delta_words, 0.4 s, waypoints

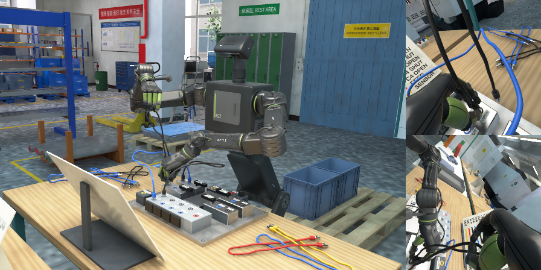R -183 256 1478, 5 95 -31, 39 -31 -87, 0, tips 17 34 107, 19 50 108, 7 45 63, -10 43 56, -22 42 51. L -125 525 1450, -13 96 26, 97 7 22, 7, tips 15 -36 124, 24 -58 125, 6 -58 124, -10 -44 56, -22 -42 51. Base. Camera 612, 1 23 97, 100 -3 0

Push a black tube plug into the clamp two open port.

R right 0t501508496i502492494m500500500r500500500l501499501 L right 2 down 1 close 7t501493498i500504499m500503499r500500500l500500500 B500500500
